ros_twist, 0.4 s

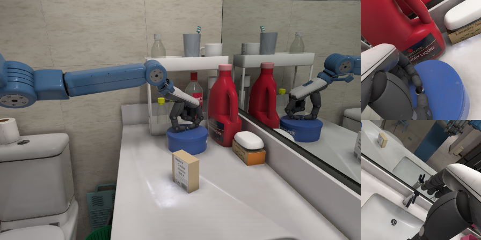R 640 44 1297, 0 0 -100, 100 0 0, 136, tips 21 -15 175, 30 148 177, 6 149 178, -18 150 173, -40 147 146. L 732 707 870, -1 0 -100, -94 -33 1, 7, tips 25 -46 153, 26 -84 154, 9 -64 89, -14 -61 80, -31 -59 72. Camera 543 -163 1226, 17 93 -33, 98 -19 -2

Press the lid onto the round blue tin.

right_twist: {linear: {x: -0.001, y: 0.001, z: 0.000}, angular: {x: 0.00, y: 0.00, z: 0.00}}
right_gripper: {position: 0.136}
right_thumb: {thumb_x: 0.000, thumb_y: 0.000, thumb_z: 0.000}
right_index: {index_x: 0.000, index_y: 0.000, index_z: 0.000}
right_middle: {middle_x: 0.000, middle_y: 0.000, middle_z: 0.000}
right_ring: {ring_x: 0.000, ring_y: 0.000, ring_z: 0.000}
right_little: {little_x: 0.000, little_y: 0.000, little_z: 0.000}
left_twist: {linear: {x: 0.001, y: 0.001, z: 0.016}, angular: {x: 0.00, y: 0.00, z: 0.00}}
left_gripper: {position: 0.014}
left_thumb: {thumb_x: 0.000, thumb_y: 0.016, thumb_z: 0.002}
left_index: {index_x: -0.002, index_y: -0.016, index_z: 0.000}
left_middle: {middle_x: 0.000, middle_y: 0.000, middle_z: 0.003}
left_ring: {ring_x: 0.001, ring_y: -0.001, ring_z: 0.003}
left_little: {little_x: -0.001, little_y: 0.000, little_z: 0.003}
